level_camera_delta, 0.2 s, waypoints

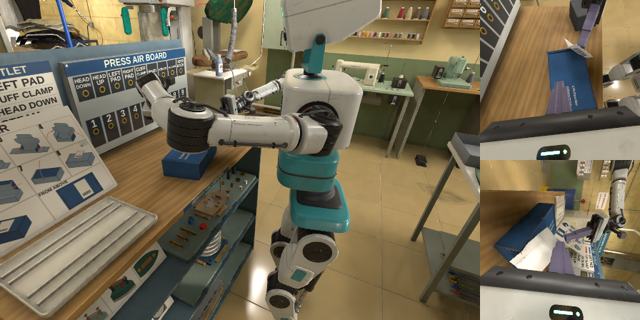R -122 385 963, -63 22 -75, -19 -97 -14, 0. L -219 384 862, 11 82 57, 98 0 -19, 0. Base. Camera 525, 1 49 87, 100 -3 0

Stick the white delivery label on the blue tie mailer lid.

R498508487499500500500 L500500500500500500500 B500500500
